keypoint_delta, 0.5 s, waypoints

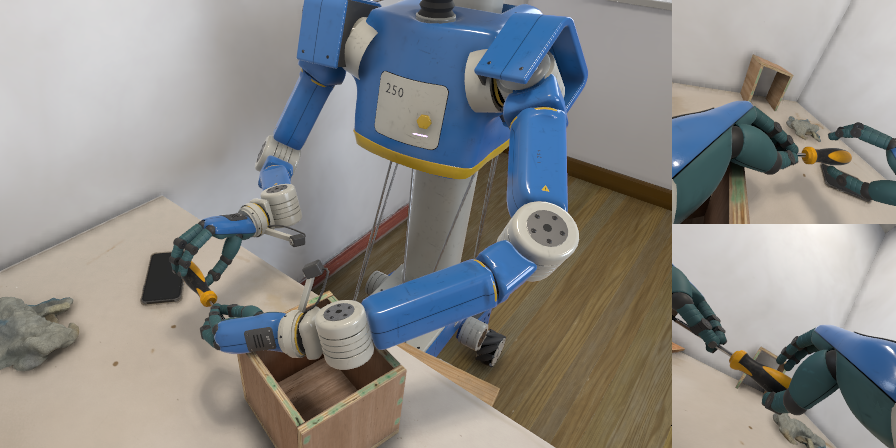R -239 582 645, -49 56 -67, -48 -81 -33, 45, tips 15 17 124, 24 76 125, 7 77 125. L -178 584 558, -53 38 76, 83 2 56, 0, tips 16 -40 124, 23 -49 125, 7 -54 125. Base. Camera 1443, 0 59 81, 100 0 0

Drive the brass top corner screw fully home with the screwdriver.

R512531508462449472490440492t500500500i500500500 L501511500502491506494492501t500495498i500500500m499505498 B500500500
